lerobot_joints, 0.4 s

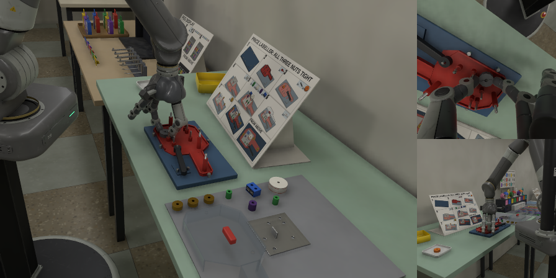R joints -5 15 24 130 -21 43 -123, 411 183 903, 0 0 -100, -85 53 0, 27, tips 0 -27 176, 30 117 163, 0 24 178, -30 118 162. Torso joints 719. Base. Camera 607 -769 1450, -6 86 -51, 99 12 9
{"j1.pos": -5.3, "j2.pos": 14.6, "j3.pos": 23.9, "j4.pos": 129.9, "j5.pos": -20.6, "j6.pos": 42.9, "j7.pos": -122.9, "grip.pos": 18, "thumb_x.pos": 0.0, "thumb_y.pos": -27.1, "thumb_z.pos": 175.7, "index_x.pos": 30.3, "index_y.pos": 117.4, "index_z.pos": 163.3, "middle_x.pos": 0.0, "middle_y.pos": 23.7, "middle_z.pos": 177.7, "ring_x.pos": -30.3, "ring_y.pos": 118.1, "ring_z.pos": 162.2, "t1.pos": 718.6, "forward.pos": 0.0, "left.pos": 0.0, "turn_left.pos": 0.0}

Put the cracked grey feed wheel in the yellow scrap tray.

{"j1.pos": -4.3, "j2.pos": 11.9, "j3.pos": 24.8, "j4.pos": 129.1, "j5.pos": -19.6, "j6.pos": 46.7, "j7.pos": -125.7, "grip.pos": 8, "thumb_x.pos": 0.0, "thumb_y.pos": -24.0, "thumb_z.pos": 174.6, "index_x.pos": 30.3, "index_y.pos": 107.5, "index_z.pos": 170.8, "middle_x.pos": 0.0, "middle_y.pos": 19.4, "middle_z.pos": 176.5, "ring_x.pos": -30.3, "ring_y.pos": 105.4, "ring_z.pos": 170.6, "t1.pos": 718.7, "forward.pos": 0.0, "left.pos": 0.0, "turn_left.pos": 0.0}
